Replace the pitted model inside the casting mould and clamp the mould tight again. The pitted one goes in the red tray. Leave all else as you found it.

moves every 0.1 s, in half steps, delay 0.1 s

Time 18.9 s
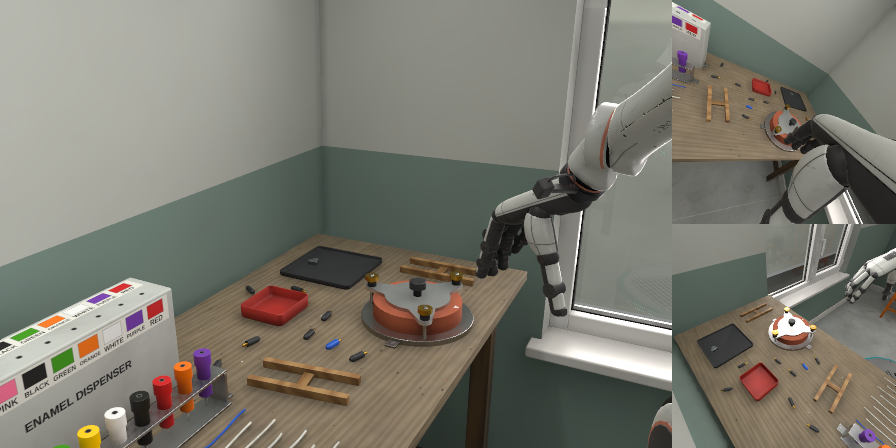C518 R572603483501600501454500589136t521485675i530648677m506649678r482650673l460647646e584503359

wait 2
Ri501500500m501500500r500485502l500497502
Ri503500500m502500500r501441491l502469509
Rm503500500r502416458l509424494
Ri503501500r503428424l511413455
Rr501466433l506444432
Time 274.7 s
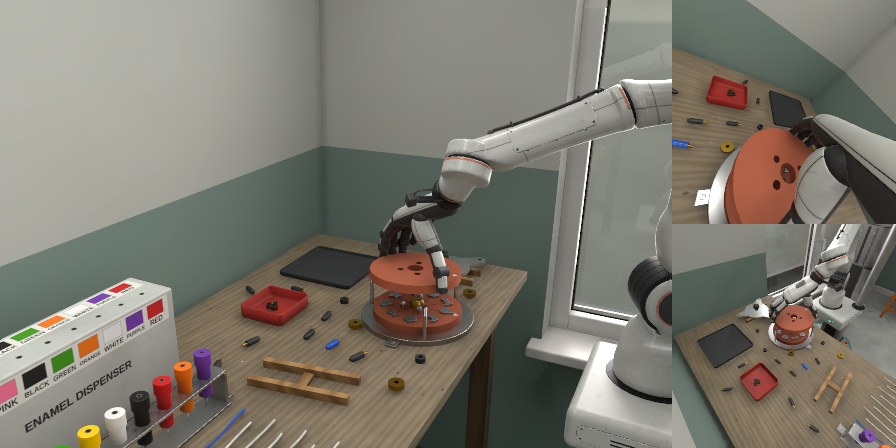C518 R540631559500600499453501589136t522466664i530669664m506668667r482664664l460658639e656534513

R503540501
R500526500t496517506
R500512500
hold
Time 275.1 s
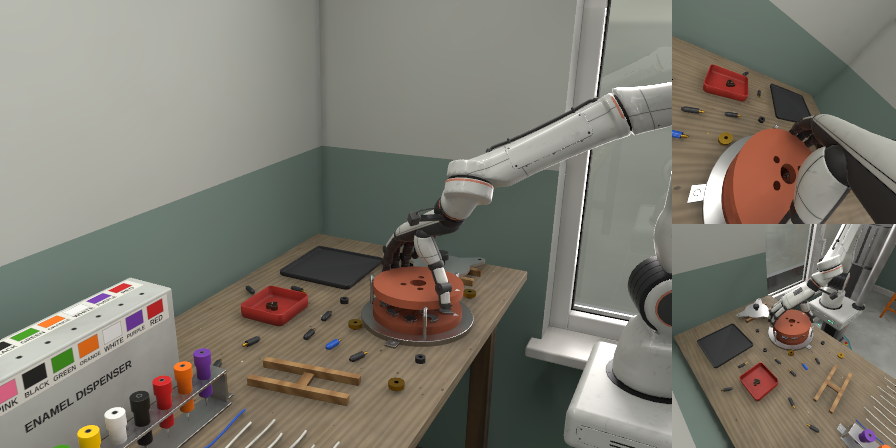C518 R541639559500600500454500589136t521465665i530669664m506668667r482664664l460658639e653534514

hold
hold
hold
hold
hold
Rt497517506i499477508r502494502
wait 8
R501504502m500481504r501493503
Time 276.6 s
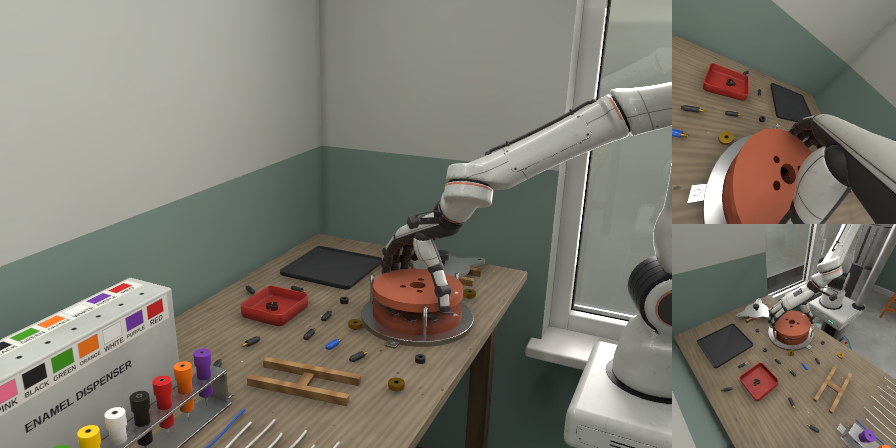C518 R540640559500600500454500589136t522465665i530668664m506668667r483664664l460658639e653534514

R503512501
R503518501
R502516499
R502516499
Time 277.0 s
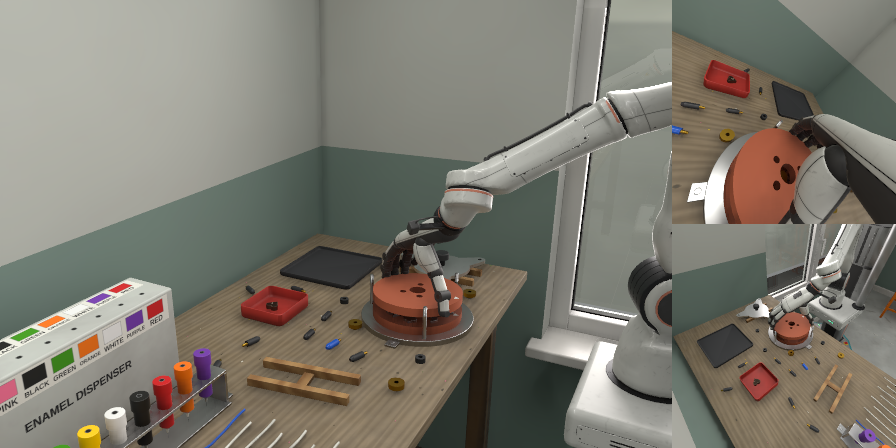C518 R540643559500600500454500589136t522465665i530668664m506668667r483664664l460658639e652534514

R500514500
R501514502
R503514501
Ri499476509m500481505r502492503
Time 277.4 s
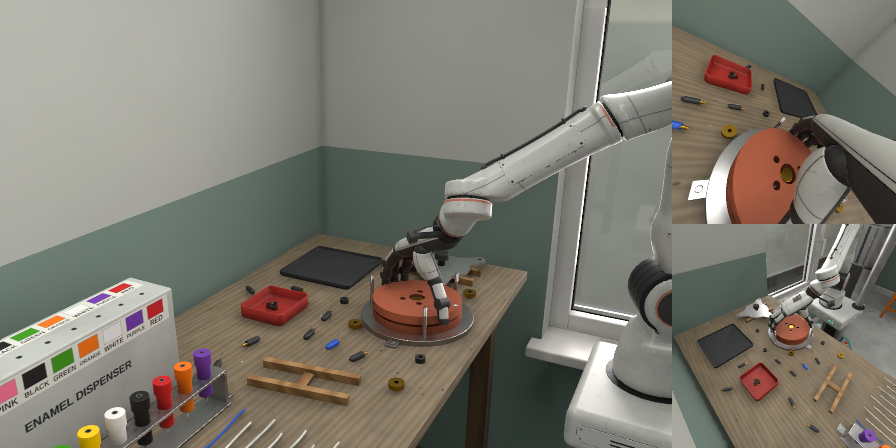C518 R540647559500600500454500589136t522465665i530668664m506668667r483664664l460658639e650534514

hold
R503502501
hold
R503504501t497513505i499482507m500486504r501494502
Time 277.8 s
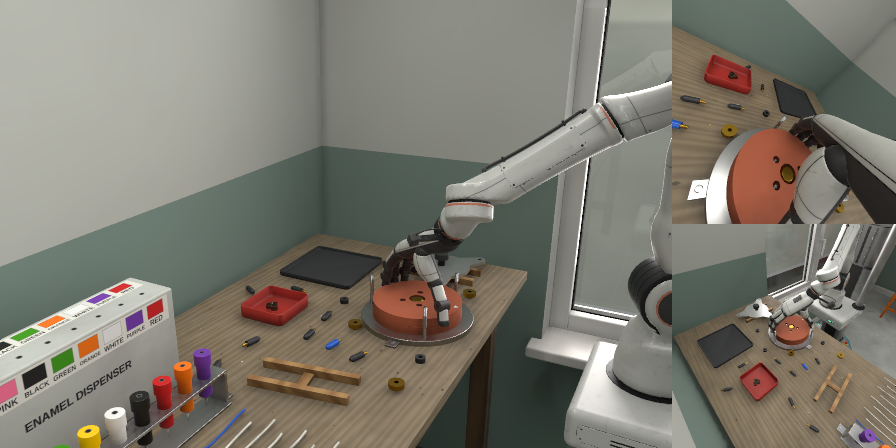C518 R540647559500600501454499589136t522465664i530668664m506668667r483663665l460658639e650534514

Rt499504502i500494503m500495502r500498501
Rt500499500i500501500m500501500r500501500l500501500
Rt497498499i500501499m500501499r500501499l500502499
Rt497497498i500501498m500501498r500501498l500503498
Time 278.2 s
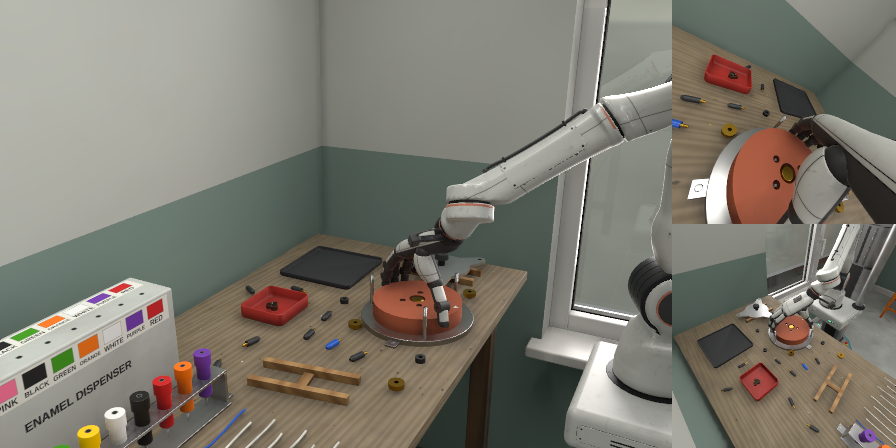C518 R541648559500600501454499589136t523464664i530671663m506670667r482665664l460658638e650534514

Rt497497498i500501498m500501498r500502498l500503497
Rt499494496i500504495m500505494r500507494l500507494
Rt500492488i500510489m500510488r500512489l498512489
Rt501489487i500513486m500513485r500515485l496517483
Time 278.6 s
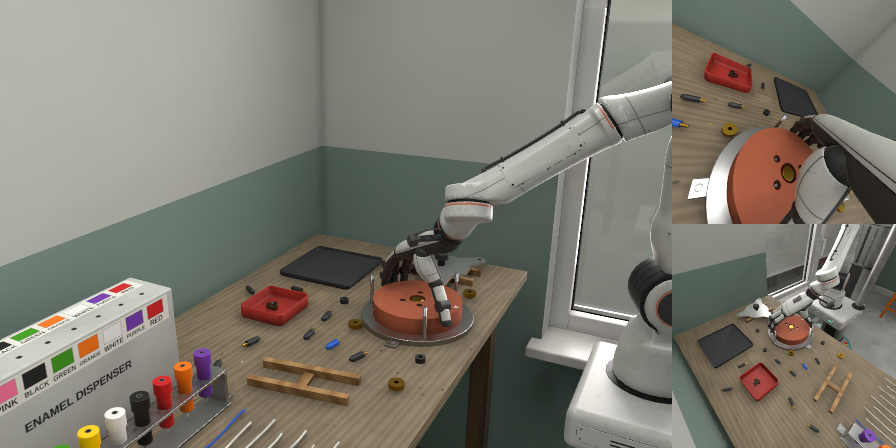C518 R541648559500600500454500589136t521456659i530675658m506675660r482672657l460665633e649534514

R500498500t500491490m500511488r500510489
Rt501493494m500506494r500509491l498507492
Ri499501499r500505495l498505493
hold
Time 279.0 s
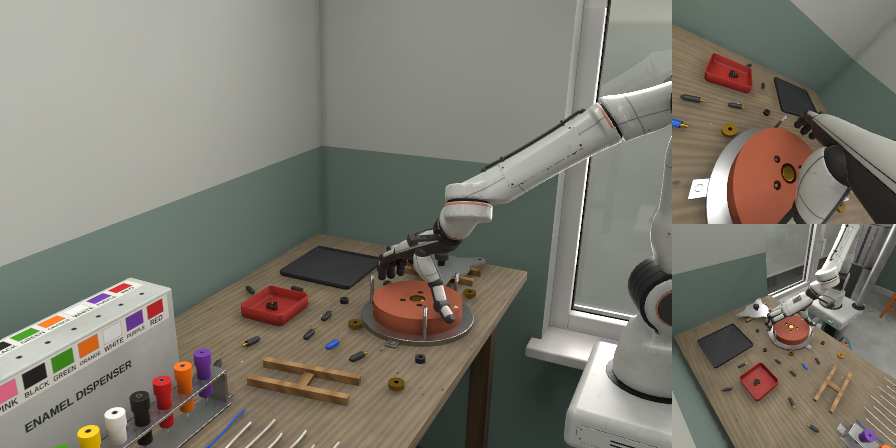C518 R541648559500600500454500589136t521448649i530685647m506686648r482685644l457677619e649534514

hold
Rl499503496
hold
R501496502
R501478502
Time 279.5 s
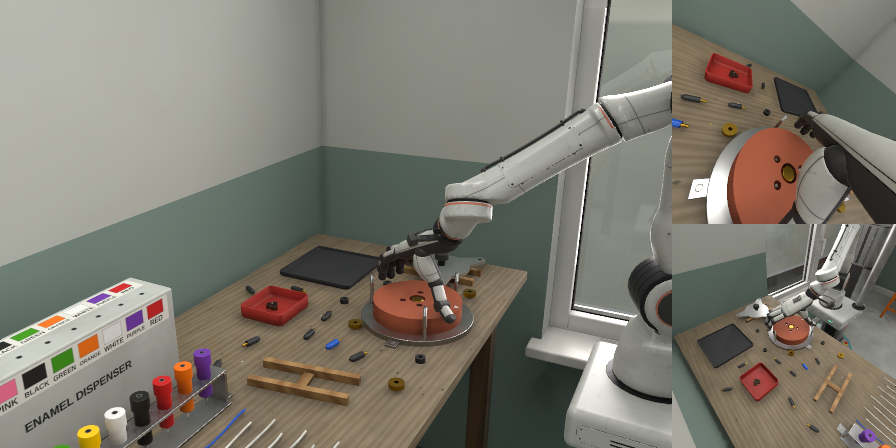C518 R541648559500600500454500589136t521448649i530685647m506686648r482686643l456680616e649534514

R502460499
R502450499
R500454500
R501470502
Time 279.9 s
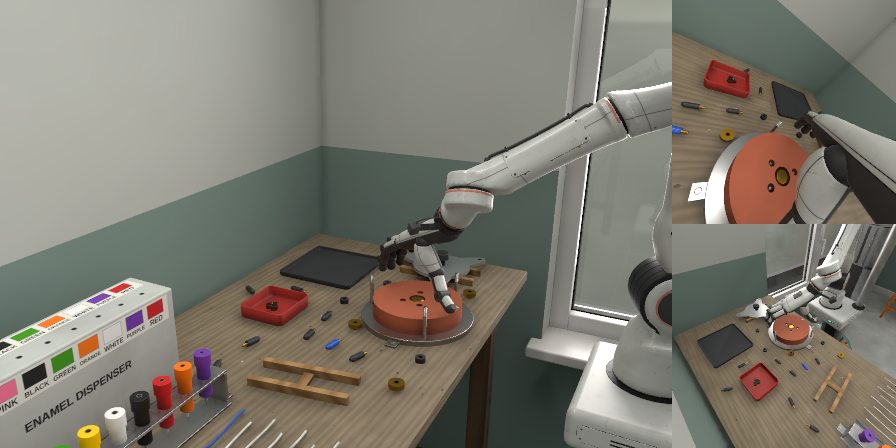C518 R541640559500600500454500589136t521448649i529685647m506686648r482686643l455680615e654534513

hold
hold
hold
hold
Rt500503504i501496506m500498502r500498501
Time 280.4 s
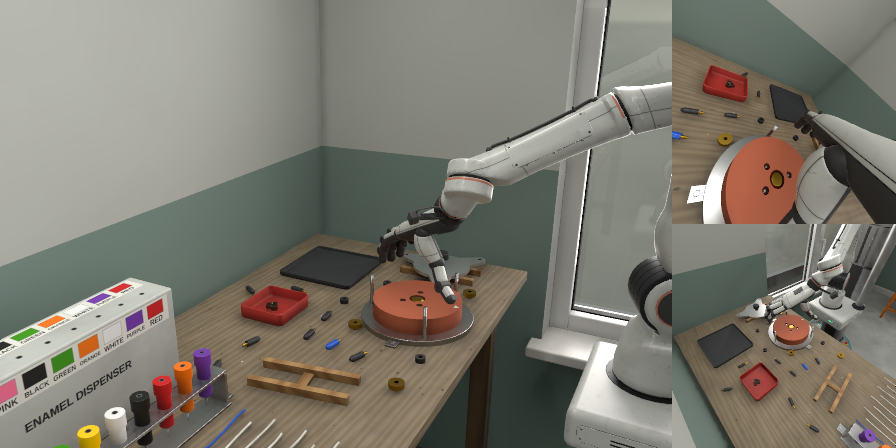C518 R541638559500600500454500589136t521448649i529685647m506686648r482686643l455680615e654534513

Rt504512513i502486517m501490511r499467514l501489513
Rt501525521i503474524m502477521r500408507l506444534
Rt499530521i503472522m503475523r502382466l512392514
Rt502524513i502477513m502474518r504410440l513390463
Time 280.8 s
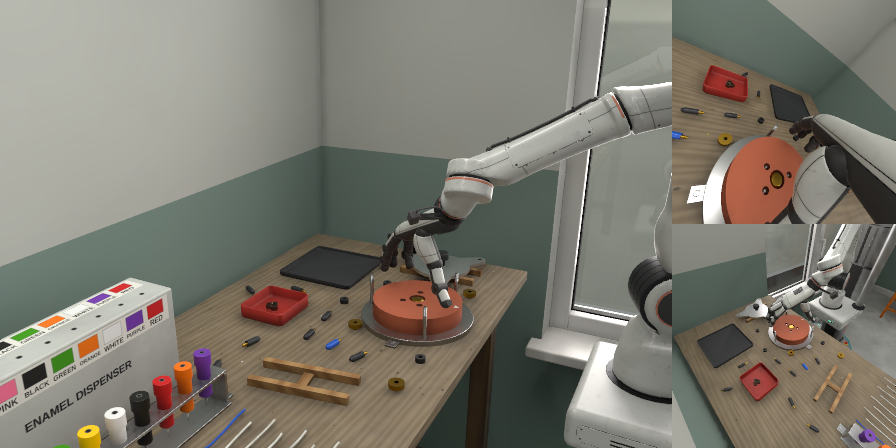C518 R541638559500600500454500589136t522470669i533662670m508666668r482596649l461622649e654534513

Rt500514506i501486507m501483510r503462449l508433440
Rt500506502r502493480l503482454
Rr501500497l501499487
Rr500500497l501500497
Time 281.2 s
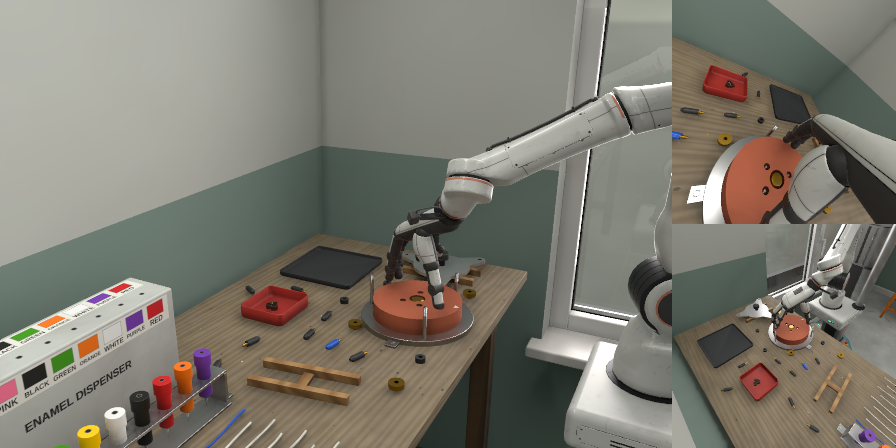C518 R541638559500600500454500589136t522484675i534649677m509649678r486558599l469555588e654534513

Rl501500497
Rr500500497l501500497
Rr500499497
Rl500501499
hold
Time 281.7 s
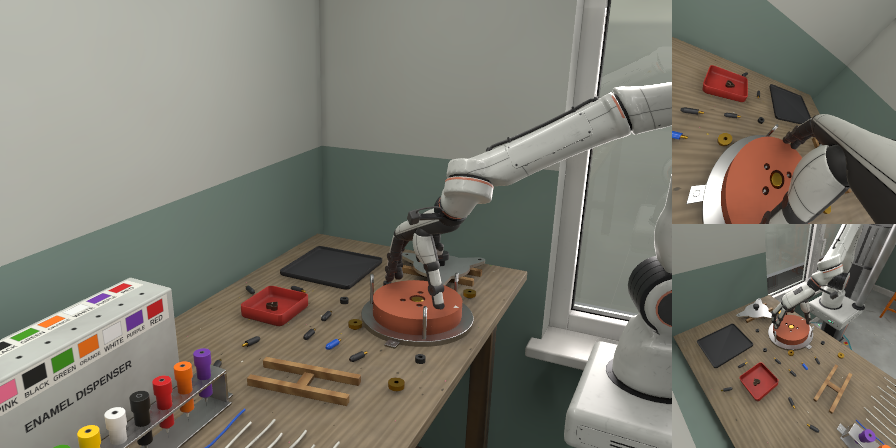C518 R541638559500600500454500589136t522484675i534648677m509649678r486557595l470555585e654534513

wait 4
R504492507t500509502i500494501m500497500
R507486517t500514502i500489501m500491500
R513484530t499516501i500487500m500488500
R516486539t499511500i500489500m500488500
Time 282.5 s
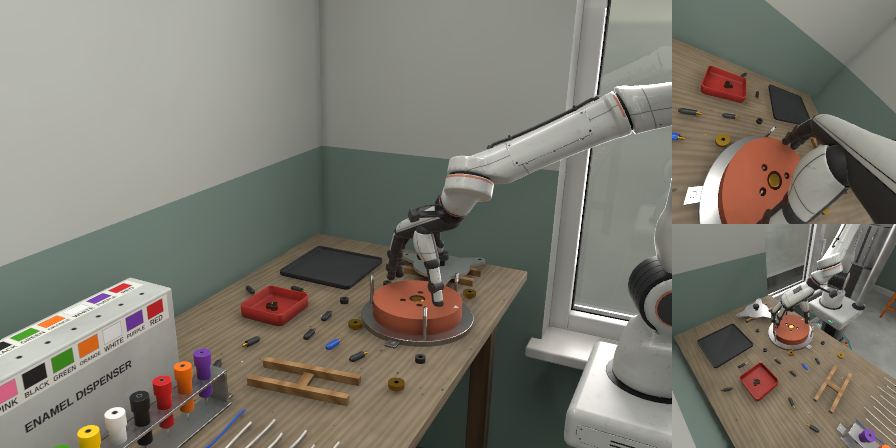C518 R541636562500600500453500589125t522495677i533639678m509643678r486557594l470556585e655534513

R520488546t499510500i500489500m500488500
R525488555t500511500i500487500m500488500
R525488559t500512500i500488500m500488500
R526488561t500510500i500489500m500488500
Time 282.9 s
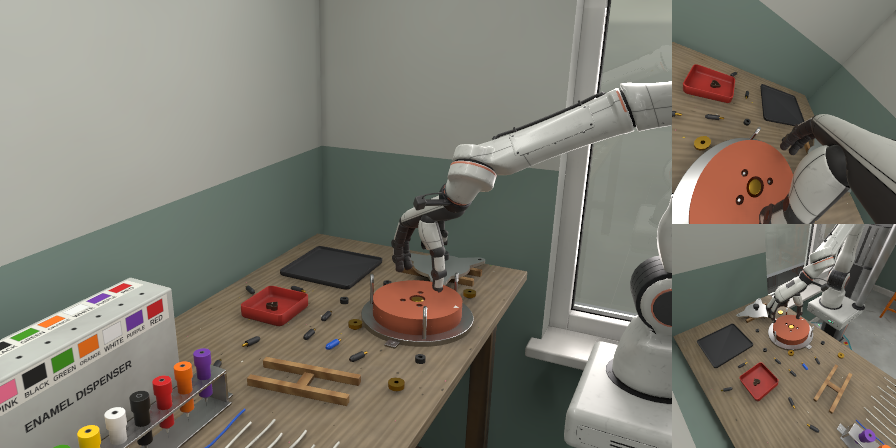C518 R546633572500600499453501589096t521509677i533624678m509628678r486557594l470556585e657534512

R526488564t500509500i500488500m500488500
R526490564t500509500i500488500m500488500
R526492561t500509500i500488500m500488500
R526492561501502502500t500509500i500495500m500488500
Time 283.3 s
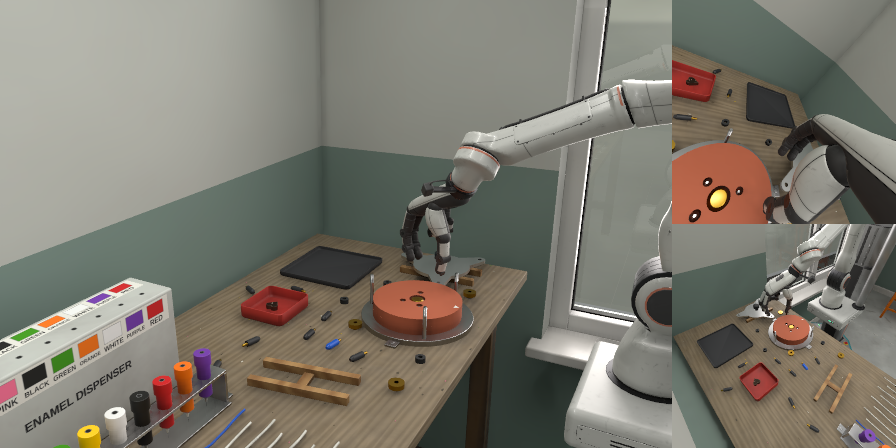C518 R551632584500600499453501588072t521519677i533611678m509615678r486557594l470556585e656534511

R528492563t500509500i500495500m500495500
R528492563502502499500t500503500m500495500
R526494561t500503500
R526496561t501507498i500496499m500495499r500500498l500500499
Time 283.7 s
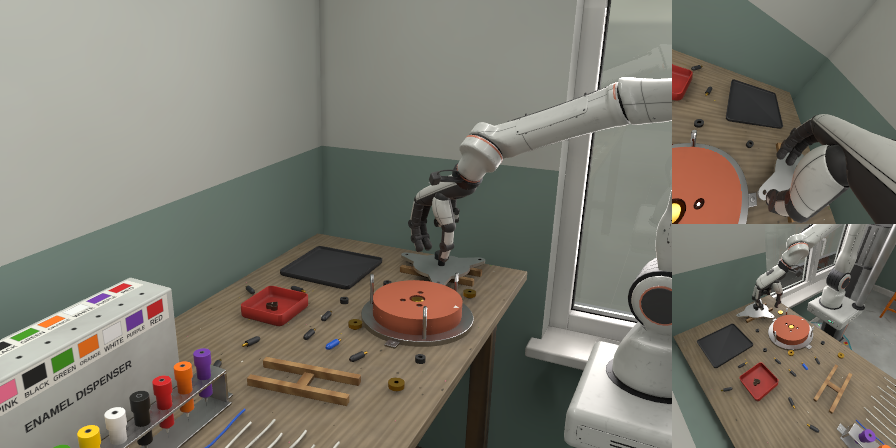C518 R557630599500600499454501589053t521529677i533603678m509604678r486557594l470556585e653534512

R524496558t500502500i500499500m500499500r500500499l501500500
R522496554
R521496548r500500501
R518498543t500499500
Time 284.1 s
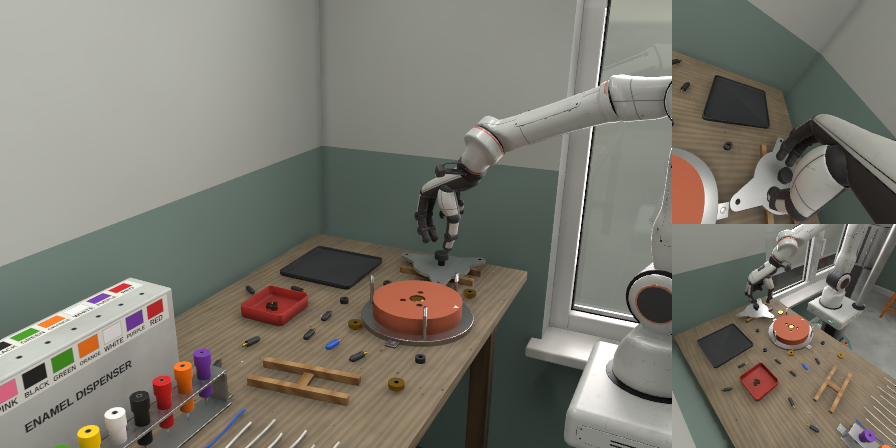C518 R561629610500600499454501589049t521532677i533601678m509601678r486557593l470556585e651534514

R515500533
R511500526
R509500520
R507502512
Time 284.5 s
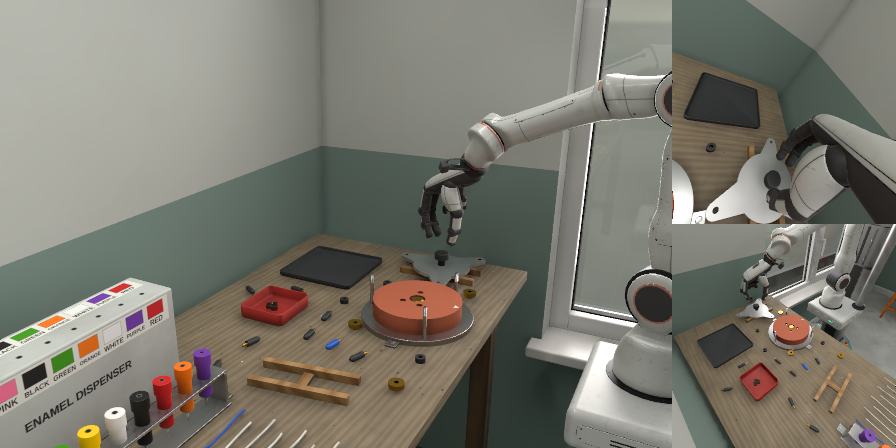C518 R565629619500600500454501589050t521531677i533602678m509602678r486557594l470556585e648534517

hold
hold
hold
hold
hold
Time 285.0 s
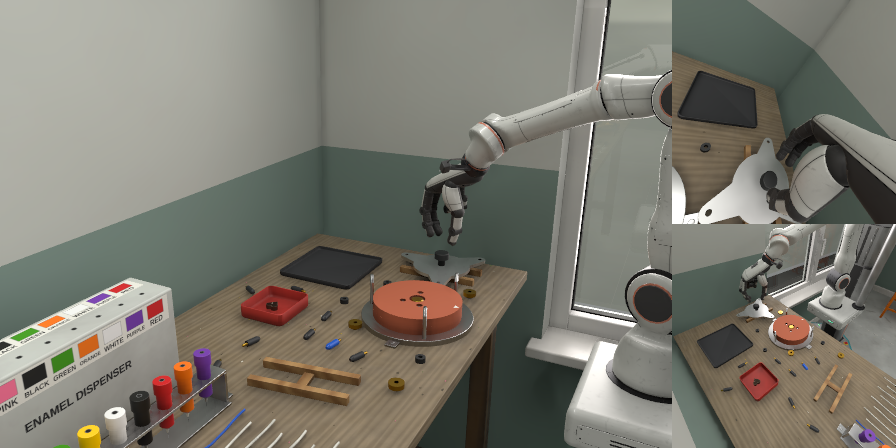C518 R565630620500600500455500589050t521531677i533602678m509602678r486557594l470556585e648534517

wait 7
R503528501500502500500
R503556501
R503566501
R503552501
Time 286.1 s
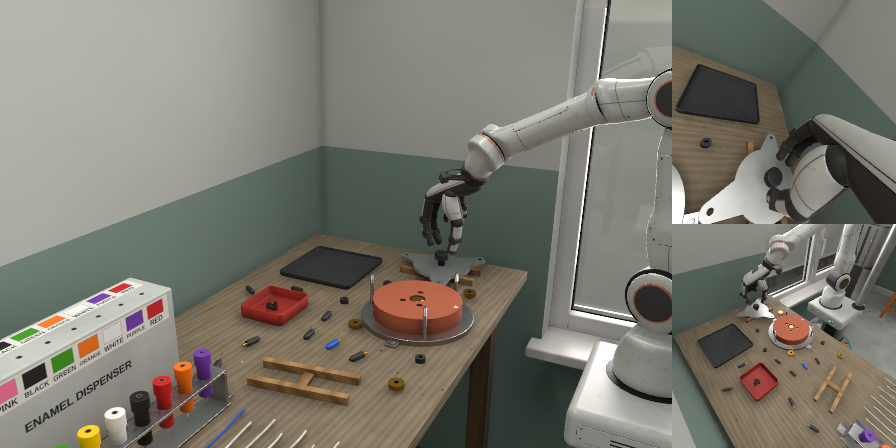C518 R565639620501600500455501589050t521531677i533602678m509602678r486557594l470556585e646534520

R502528499
R502508499
hold
hold
Rt500503500i500497500m500497500
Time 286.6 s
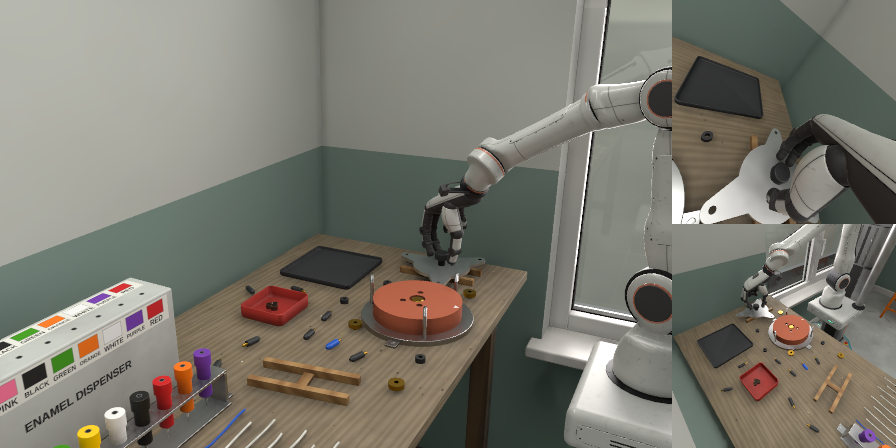C518 R566643620500600500455500589050t521531677i533602678m509602678r486557594l470556585e645535521

Rt500505500i500495500m500495500
Rt500505500i500495500
Rt500505500i500495500m500495500
Rt500504500i500495500m500495500
Rt500504500i500495500m500495500
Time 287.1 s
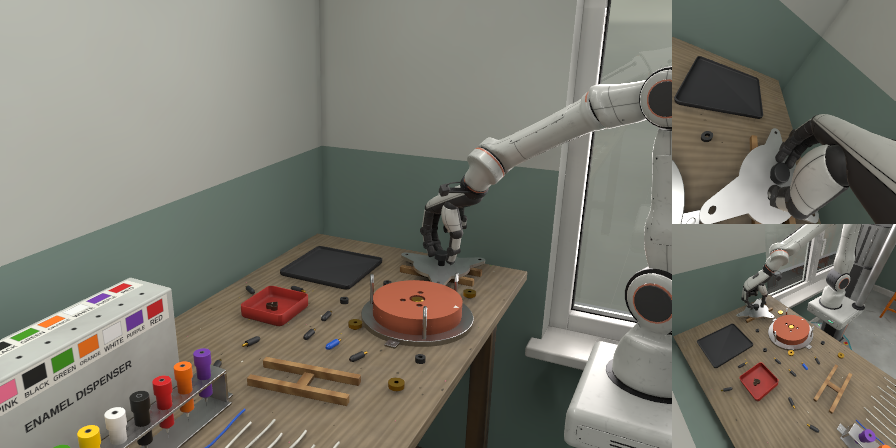C518 R566643620500600500455500589038t522537677i533595678m509596678r486557594l470556585e645535521

Rt500504500i500495500m500495500
Rt500504500i500498500m500495500
Rt500504500i500500499m500495500
Rt500507499i500495499m500497499r500500499l500500499
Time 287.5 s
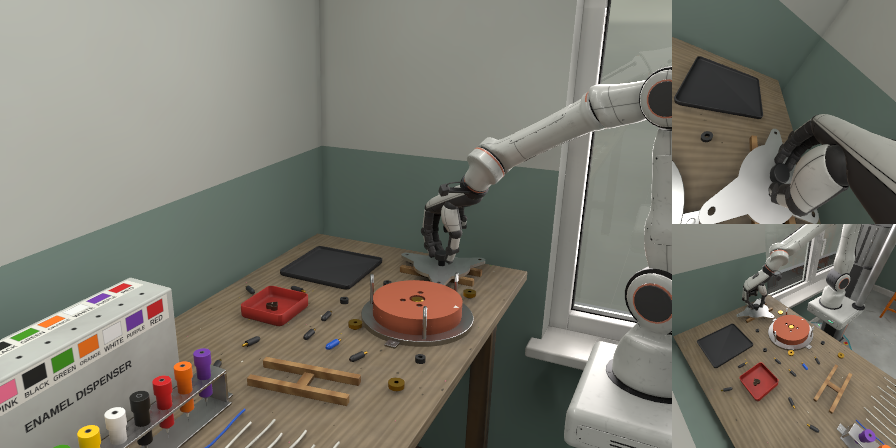C518 R566643620500600500455500589029t522541677i534592678m509590679r486557594l470556585e645535521

Rt502524492i498487496m500490495r500500496l500500497
Rt503534488i498482495m499485493l501500496
Ri498484495r500500496l501501496
Rt503533488i497483495m499484493r500500496l501501496
Rt503536487i497481494m500483493r500500496
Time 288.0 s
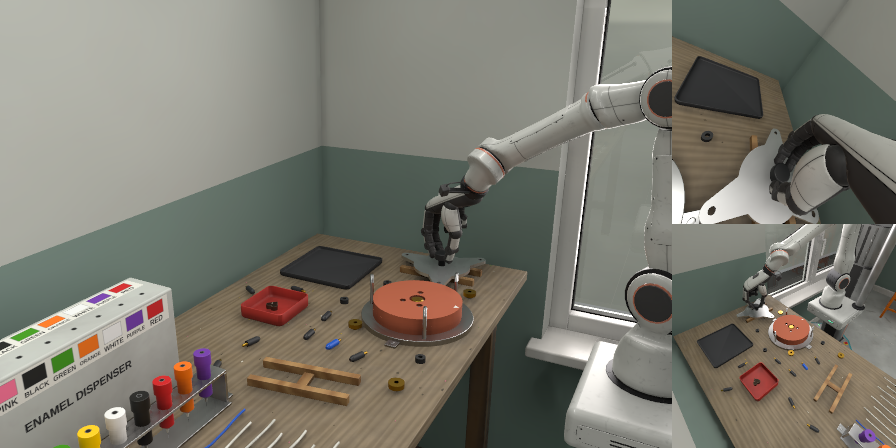C518 R566643620500600500455500589025t522543676i534589678m508589677r486557590l470556580e645535521

Rt504540484i496479493m500481492r500501496l500501497
Rt504541484r500501496l500501497
Rt504544482i496478492m500480491r500501496l500501497
Rt505544481i496477492r500501496l500501497
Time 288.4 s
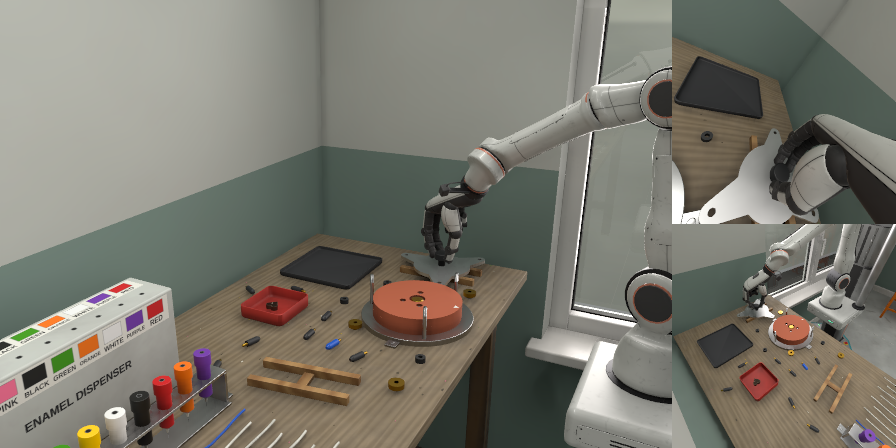C518 R566643620500600500455500589024t522543676i534589678m508588677r486558585l470558576e645535521

Rt505545480m499479490r500501497l500501497
Rr499501497
Rr499502498l500501498
hold
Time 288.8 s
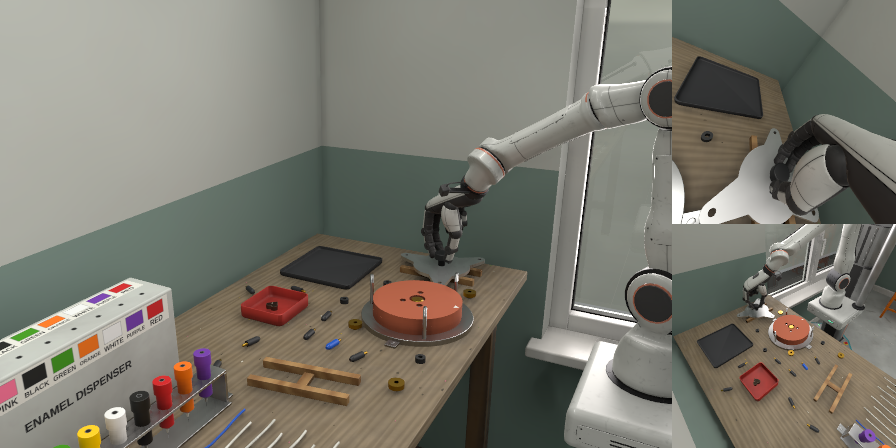C518 R566643620500600500455500589024t522544676i534590678m507588677r486559580l469559573e645535521

hold
R499480498t505544481i496476491r500502499
R499460494
R492440479500498500500
R486432460500496500500
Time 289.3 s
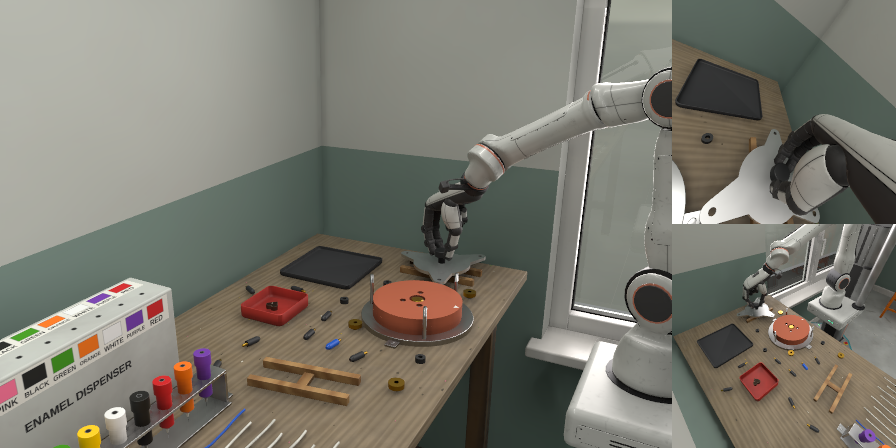C518 R565638619500600500455500589024t522544676i534590678m507588677r486561579l469560572e647534518

R477436441500492500500
R472448428500490500500
R469460419498490501500
R468466414498492501500
